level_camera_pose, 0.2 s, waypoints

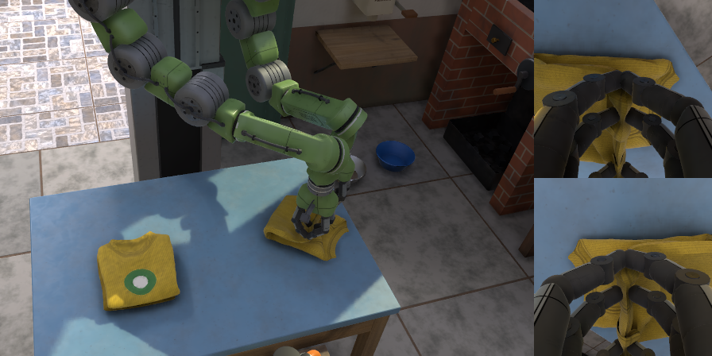R 194 1016 907, 1 100 4, -91 -1 41, 0, tips 19 -2 146, 18 7 146, -18 12 147, -18 -7 147. L 243 1017 1018, -2 100 -3, 92 0 -40, 0, tips 19 3 147, 18 -6 148, -18 -10 147, -18 8 147. Base. Camera 1096, 6 68 73, 100 -8 0
R548754477501600504409499541000t500500500i500500500m500500500r500500500 L561754504498600497592500460000t500500500i500500500m500500500r500500500 B500500500

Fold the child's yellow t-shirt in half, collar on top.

R551763475501600504409499541000t500529480i500459469m500455467r500544465 L564763503498600496592500461000t500469477i500547461m500546465r500456466
